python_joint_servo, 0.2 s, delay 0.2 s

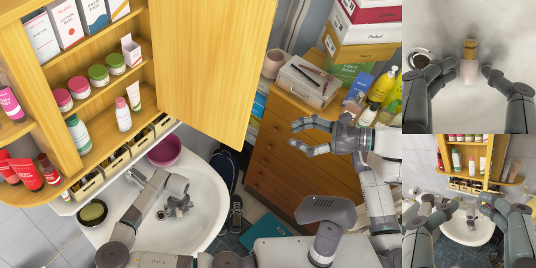R joints 119 -1 -21 116 77 -98 134, 348 90 1448, 33 89 -31, 94 -34 0, 30, tips 0 -24 145, 12 23 147, -12 23 147. L joints 92 87 -91 114 -97 77 -51, 454 396 745, -1 0 -100, 18 -98 0, 37, tips 0 27 145, 12 -27 146, -12 -27 147. Torso joints 137. Camera -181 400 2213, 57 -7 -82, -6 -100 4
right.servo_j([2.081, -0.017, -0.366, 2.018, 1.340, -1.711, 2.342])
right.gripper.move(0.030)
right.move_thumb(0.000, -0.024, 0.145)
right.move_index(0.012, 0.023, 0.147)
right.move_middle(-0.012, 0.023, 0.147)
left.servo_j([1.598, 1.513, -1.585, 1.991, -1.693, 1.343, -0.898])
left.gripper.move(0.037)
left.move_thumb(0.000, 0.027, 0.145)
left.move_index(0.012, -0.027, 0.146)
left.move_middle(-0.012, -0.027, 0.147)
torso.move(0.137)

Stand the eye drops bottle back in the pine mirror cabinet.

right.servo_j([2.081, -0.017, -0.366, 2.017, 1.340, -1.711, 2.342])
left.servo_j([1.597, 1.513, -1.586, 1.990, -1.692, 1.339, -0.899])
left.gripper.move(0.024)
left.move_thumb(0.000, 0.020, 0.145)
left.move_index(0.012, -0.022, 0.146)
left.move_middle(-0.012, -0.019, 0.146)
